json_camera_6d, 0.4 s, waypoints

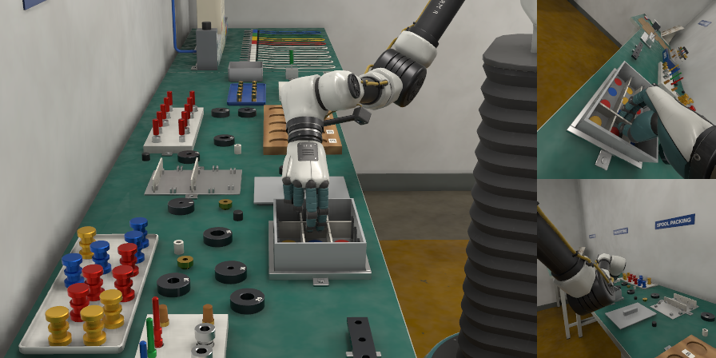R 78 74 1289, -1 96 27, 2 28 -96, 7, tips 16 35 124, 24 57 125, 7 57 125, -10 43 56, -22 42 51. Base. Camera 551, 0 -94 -35
{"arm": {"position": [0.078, 0.074, 1.289], "rotation": [1.000, 0.006, 0.020, 0.017, 0.275, -0.961], "gripper": 0.007, "thumb": [0.016, 0.035, 0.124], "index": [0.024, 0.057, 0.125], "middle": [0.007, 0.057, 0.125], "ring": [-0.010, 0.043, 0.056], "little": [-0.022, 0.042, 0.051]}, "base": [0.000, 0.000, 0.000]}

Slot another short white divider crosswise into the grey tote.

{"arm": {"position": [0.078, 0.070, 1.287], "rotation": [1.000, 0.006, 0.020, 0.017, 0.274, -0.961], "gripper": 0.013, "thumb": [0.016, 0.033, 0.124], "index": [0.024, 0.060, 0.125], "middle": [0.007, 0.062, 0.126], "ring": [-0.010, 0.041, 0.062], "little": [-0.021, 0.040, 0.056]}, "base": [0.000, 0.000, -0.001]}
